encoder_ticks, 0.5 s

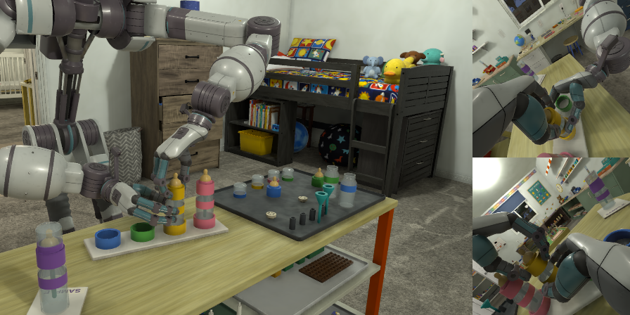R joints 41 45 -70 113 130 53 -2, 616 -62 75, 64 73 -25, 75 -66 0, 42, tips 22 26 153, 30 89 154, 6 89 154. L joints 106 32 -110 103 94 -33 -21, 615 -56 131, 0 1 -100, -9 100 1, 37, tips 23 -28 153, 30 -84 155, 5 -87 154. Torso joints 499. Base. Camera 1442 -705 509, -66 70 -27, 72 69 4
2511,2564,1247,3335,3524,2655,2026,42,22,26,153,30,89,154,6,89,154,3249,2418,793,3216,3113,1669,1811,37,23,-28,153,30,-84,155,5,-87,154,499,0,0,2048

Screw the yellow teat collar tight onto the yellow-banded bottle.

2509,2564,1246,3333,3520,2653,2031,27,24,62,142,29,65,148,6,78,151,3182,2362,897,3074,3373,1397,1240,23,25,-63,142,29,-61,147,6,-74,150,500,0,0,2048
